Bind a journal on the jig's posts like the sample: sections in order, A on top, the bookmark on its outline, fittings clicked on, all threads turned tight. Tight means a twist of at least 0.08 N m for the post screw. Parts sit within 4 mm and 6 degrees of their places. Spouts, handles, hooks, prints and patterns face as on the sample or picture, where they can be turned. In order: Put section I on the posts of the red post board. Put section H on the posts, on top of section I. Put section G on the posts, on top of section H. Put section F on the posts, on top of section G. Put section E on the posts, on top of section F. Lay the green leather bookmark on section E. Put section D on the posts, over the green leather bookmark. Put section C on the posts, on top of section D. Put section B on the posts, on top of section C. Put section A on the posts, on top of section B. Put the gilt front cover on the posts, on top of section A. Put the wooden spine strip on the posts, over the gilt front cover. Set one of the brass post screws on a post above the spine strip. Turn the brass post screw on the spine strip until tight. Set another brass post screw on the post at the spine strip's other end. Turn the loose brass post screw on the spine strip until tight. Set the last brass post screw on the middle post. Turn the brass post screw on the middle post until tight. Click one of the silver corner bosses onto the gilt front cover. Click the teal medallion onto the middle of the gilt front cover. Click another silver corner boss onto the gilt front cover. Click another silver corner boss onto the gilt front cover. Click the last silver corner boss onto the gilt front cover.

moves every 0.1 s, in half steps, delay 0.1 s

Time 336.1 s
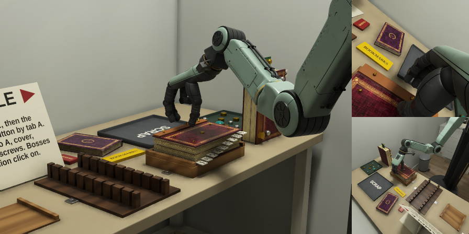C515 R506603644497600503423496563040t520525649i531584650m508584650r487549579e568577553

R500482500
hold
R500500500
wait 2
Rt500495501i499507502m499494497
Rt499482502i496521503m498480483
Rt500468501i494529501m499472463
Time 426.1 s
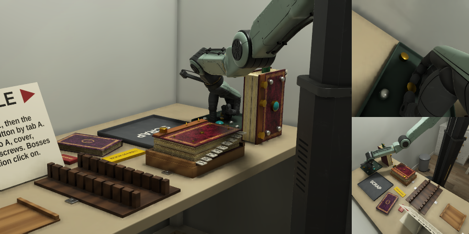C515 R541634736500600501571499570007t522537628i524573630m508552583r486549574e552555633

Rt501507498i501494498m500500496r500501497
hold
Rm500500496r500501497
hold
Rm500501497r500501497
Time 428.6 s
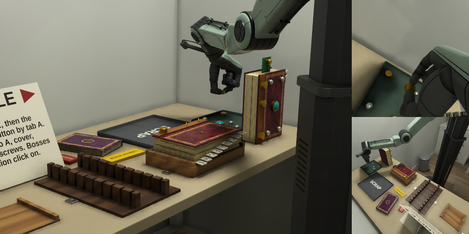C515 R542607735500600500571499570007t522538628i524573630m508554576r486552568e553540631

R500460500e502462499
R500460500e502462499
R500460500e502462499
R500464500e500462500
R500464500e500462500
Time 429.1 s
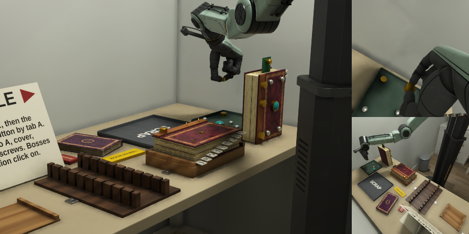C515 R541597735500600500571499570007t522538628i524573630m508554576r486552568e553532630

R500462500t501505498i501494498e502462499
R500464500t501504498i501496498e502462499
R500466500t500502499i500497499e502462499
R500462500m500500501r500500501e502462499
R500460500m500499502e502462499
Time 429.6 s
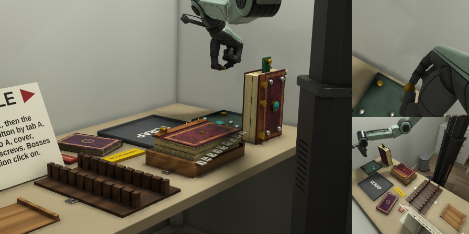C515 R541587735500600500571499570008t523537628i524573630m508554576r486552568e553522631

R500468500r500499502e500460500
R500480500e501464502
Re501482502
hold
hold
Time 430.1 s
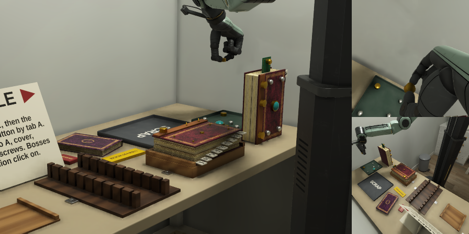C515 R542582735500600500571500570008t522537628i524573630m508553578r486551570e553513631

hold
hold
R498502488500490500500
R493504480500480500500
R491510468500468500500m500500501
R486512459500460500500
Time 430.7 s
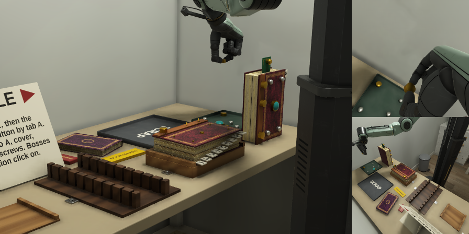C515 R541582733500600500566500575008t522537628i524573630m508553578r486551570e554518627

R485514452498454501500t501504499
R484514453500452503500i501496498m500501499r500500499
R485516452501452502500t501505498i501495497m500501498r500501498
R485516452500452500500t500506498i501494497
R484514453500452500500m500500498
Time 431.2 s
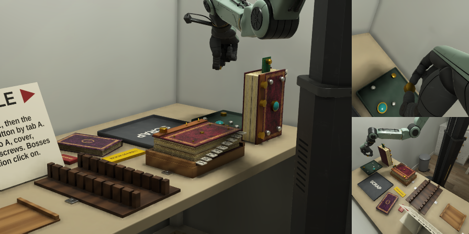C515 R536586720500600501524499597008t523537628i524573630m508554577r486551568e563536607

R484514453498452501500t500507498i501494498
R484516453498452501500i501493497
R484516453498452501500t501507497
R485514452498452501500i501493497
R485514452498452501500
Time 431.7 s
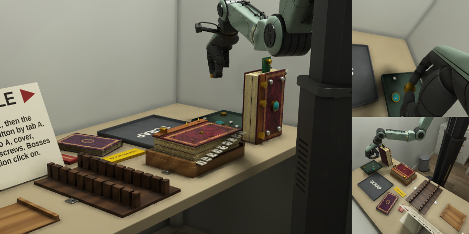C515 R532590707500600500478500598007t522537628i524573630m508554576r486552568e569543595

R484516453498452501500
R484516453498452501500
R484516453498452501500
R485516452497452500500
R485516452497452500500
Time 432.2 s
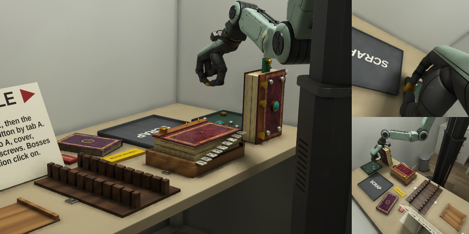C515 R528594695500600501440499580007t522538628i524573630m508554576r486552568e572545590

R484516453498452501500
R484516453498452501500
R485516452497452500500
R485516452497452500500
R484516453497450500500
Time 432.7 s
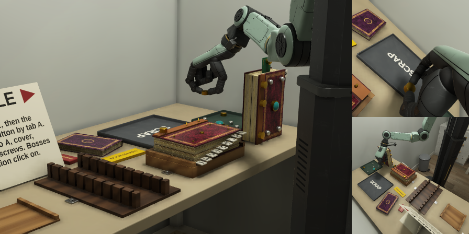C515 R523598682500600501411500545007t522538628i524573630m508554576r486552568e573546589

R483516452497450500500
R484514453497452500500
R485514455497454500500
R485512458497458500500
R490510467499468498500
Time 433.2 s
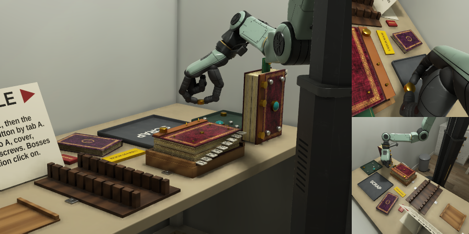C515 R519602669500600500400500501007t522538628i524573630m508554576r486552568e572545590

R492506478500478500500
R497504490498488501500t500506498i501494498
Rt500503499i500496499
Ri500497499m500500501
R500500500m500500502r500499501
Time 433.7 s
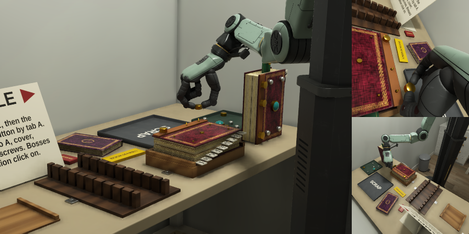C515 R517604663500600500402500482007t522537628i524573631m508554576r486552568e570545592

R500502497r500499502
R501510492i501496498
R501518489
R501522486
R501520486
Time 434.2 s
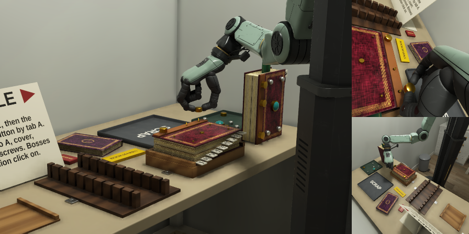C515 R517607662500600500402500483008t522537629i524573630m508554578r486551570e571545590

R501518492
R500514497
R500512500
R500510500
R500508500
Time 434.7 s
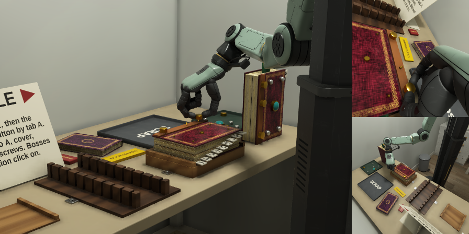C515 R517611660500600500402500482008t522537629i524573630m508554578r486551570e571546589

Rt501504499
Rt501505499i501496499r500500499
Ri501495498m500500499r500501498
Rt501507498i501493498
R502502499500508500500t501509497i501492497m500500498
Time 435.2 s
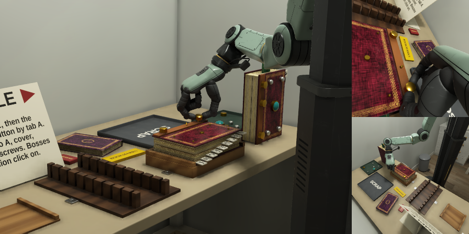C515 R517611660500600500402500482007t523537628i525573630m508554578r486551569e571546589

R502502499500518500500
R503502500500530500500
R501502502500542500500
R502502499500556500500
R503502497502568499500
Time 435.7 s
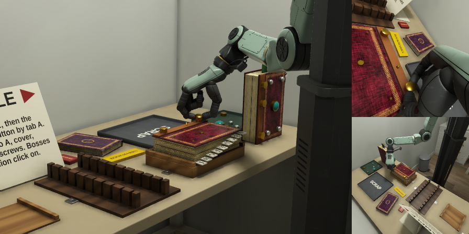C515 R518611660500600500400500504006t522538628i524572630m508554576r486552568e573548582

R503500497502568499500
R502500499500564500500
R502502499501560502500
R502502499501556502500
R500500497500554500500
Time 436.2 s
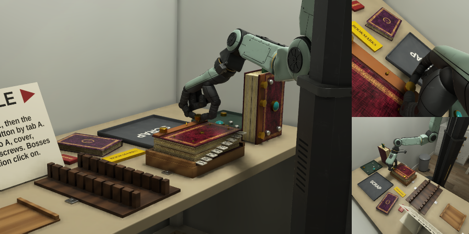C515 R518611660500600499420501561006t522538628i524572630m508554576r486552568e577551566

R500502497502552499500
R502500499502550499500
R502500499500548500500
R500502500500548500500
R500502500502550499500
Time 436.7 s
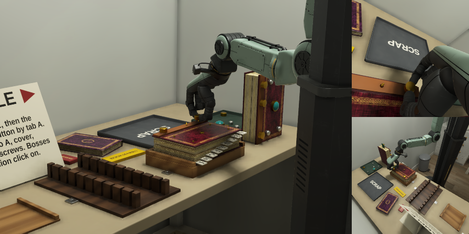C515 R519611660500600499463501593006t522538628i524572630m508554576r486552568e578552560

R502500499502552499500
R500500497500552500500
R499502498500556500500
R499502498500558500500
R499502498500562500500
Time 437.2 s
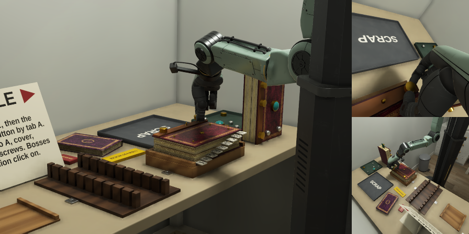C515 R519611659499600500508500600006t522538629i524572630m508554576r486552568e576551562

R500502497499568498500
R499502498497574500500
R497500500497576500500
R496500498499576498500
R497498497499576498500
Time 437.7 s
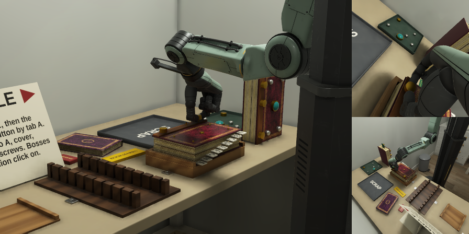C515 R519612659499600500567500574006t522538629i524572630m508554576r486552568e563549573

R499498498497576500500
R497500500497578500500
R497500500497570500500
R500498500497556500500
R500498500498540501500
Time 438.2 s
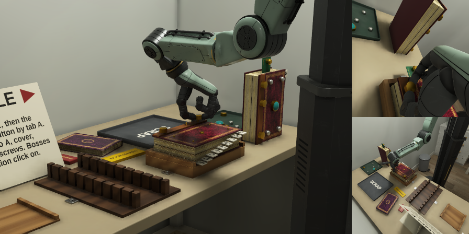C515 R518612658500600501599500512006t522538629i524572630m508554576r486552568e548540589

R500500500498526501500
R500500500498516501500
hold
hold
Rt501506498i500494498
